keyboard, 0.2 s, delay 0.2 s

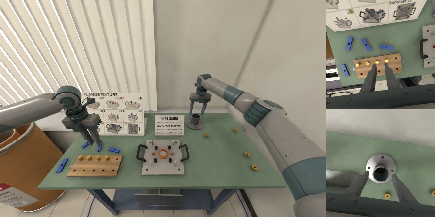R 249 503 638, 0 100 0, 100 0 0, 76. L -340 455 343, 0 100 0, 100 0 0, 25. Base. Head 0 35. Camera 757, 0 58 81, 100 0 0

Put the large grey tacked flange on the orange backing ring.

-
